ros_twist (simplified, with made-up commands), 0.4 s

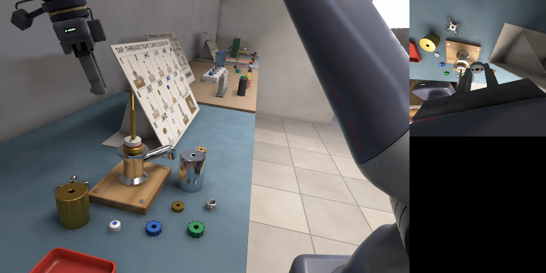R 521 -327 1060, -29 -8 -95, 26 -97 0, 30. Camera 353 172 1194, -10 -90 -42, -99 6 11

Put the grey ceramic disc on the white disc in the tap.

twist: {linear: {x: -0.135, y: 0.099, z: 0.104}, angular: {x: -0.04, y: 0.25, z: -0.35}}
gripper: {position: 0.000}
